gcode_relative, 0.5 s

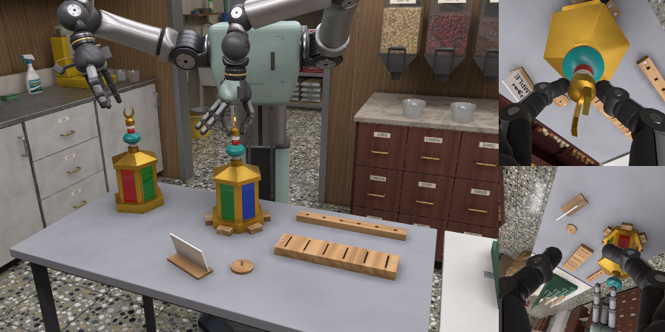R 521 -359 1242, 26 35 -90, -91 -22 -35, 40, tips 0 -30 145, 23 102 129, 0 28 147, -23 103 129. L 404 -35 1133, 1 -4 -100, -44 90 -4, 23, tips 0 22 145, 23 -103 129, 0 -19 147, -23 -100 131. Base. Camera 1613 140 1489, -93 -10 -36, -10 99 -2

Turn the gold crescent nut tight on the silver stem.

T1 G91 G1 X0.0 Y0.0 Z0.0 A0.0 B0.0 C0.0 S39.6
T2 G91 G1 X0.0 Y-0.1 Z-0.8 A-0.1 B-0.2 C-58.3 S4.9
T2 M100 (thumb) 0.0 -19.0 -7.7
T2 M100 (index) 0.0 10.3 8.7
T2 M100 (middle) 0.0 26.4 -14.1
T2 M100 (ring) 0.0 13.0 10.3
